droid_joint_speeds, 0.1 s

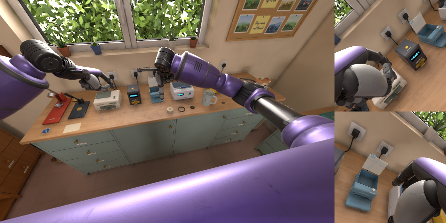R joints 71 24 -65 101 30 -100 73, 853 -145 189, 10 -2 -99, 97 -24 10, 119, tips 26 -19 216, 26 177 219, 11 76 130, -17 70 116, -37 68 105. L joints 65 43 -50 113 53 -88 40, 777 267 234, 0 0 -100, -97 26 0, 0, tips 57 -137 166, 51 -192 212, 9 -70 112, -18 -66 103, -38 -66 96. Torso joints 532. Camera 121 -18 690, 68 -15 -72, -22 -98 0

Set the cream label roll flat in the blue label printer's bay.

[0.00, 0.00, 0.00, 0.00, 0.00, 0.00, 0.00, 0.32, -0.001, 0.031, 0.010, -0.006, -0.065, 0.021, 0.000, 0.000, 0.000, 0.000, 0.000, 0.000, 0.000, 0.000, 0.000, 0.00, 0.00, 0.00, 0.00, 0.00, 0.00, 0.00, 1.00, 0.000, 0.000, 0.000, 0.000, 0.000, 0.000, 0.000, 0.000, 0.000, 0.000, 0.000, 0.000, 0.000, 0.000, 0.000, 0.000]
